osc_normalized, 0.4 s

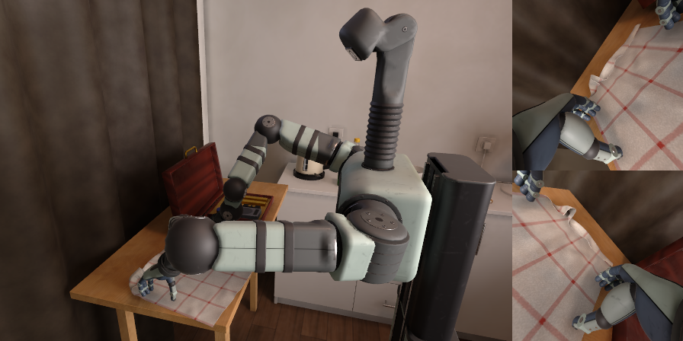R 533 -97 25, 2 0 -100, 99 -17 2, 66, tips 13 0 104, 18 78 105, 3 78 105, -10 79 102. L 570 102 24, 1 -1 -100, -99 16 -1, 66, tips 12 0 104, 18 -78 105, 4 -78 105, -11 -79 102. Base. Camera 147 720 637, 24 -91 -34, -97 -25 1

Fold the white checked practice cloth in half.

[0.001, -0.001, -0.056, 0.000, 0.000, 0.000, -0.62, 0.000, 0.000, 0.000, 0.000, 0.000, 0.000, 0.000, 0.000, 0.000, 0.000, 0.000, 0.000, 0.002, -0.001, -0.055, 0.000, 0.000, 0.000, -0.63, 0.000, 0.000, 0.000, 0.000, 0.000, 0.000, 0.000, 0.000, 0.000, 0.000, 0.000, 0.000, 0.000, 0.000, 0.000]
